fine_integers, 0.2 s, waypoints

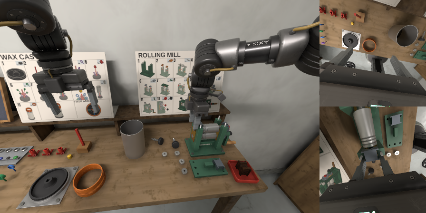R 534 -197 165, 0 0 -100, -100 -1 0, 41. L 486 227 293, 0 0 -100, 0 -100 0, 110. Base. Camera 139 -9 499, 85 -8 -52, -10 -100 0
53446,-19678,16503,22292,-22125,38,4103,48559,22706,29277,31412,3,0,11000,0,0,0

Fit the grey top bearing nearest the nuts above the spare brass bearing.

53457,-19808,15224,22287,-22118,60,3106,48588,22687,29265,31412,9,-6,11000,5,2,-1
